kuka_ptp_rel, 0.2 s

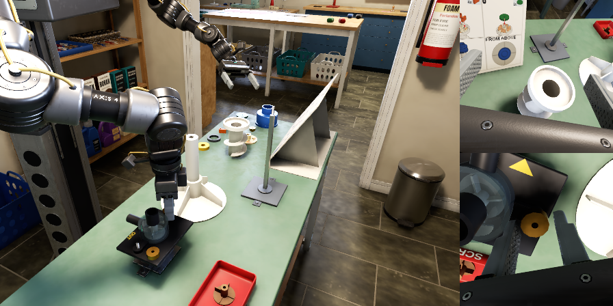R joints 37 40 -61 84 -74 -36 101, 432 -327 845, 0 0 -100, -29 96 0, 37. L joints 23 50 -48 90 -23 11 -128, 549 246 985, 53 -74 -41, -76 -63 17, 110. Torso joints 940. Base. Camera 649 -891 1356, -11 86 -51, 99 14 2

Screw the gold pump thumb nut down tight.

R: PTP_REL {A1 2.76, A2 0.72, A3 -5.75, A4 0.63, A5 2.62, A6 2.12, A7 -20.19}
R: GRIP(41.9)
L: PTP_REL {A1 -0.03, A2 -0.08, A3 -0.04, A4 -0.10, A5 0.05, A6 0.02, A7 -0.10}
SET_torso({t1 1.0})
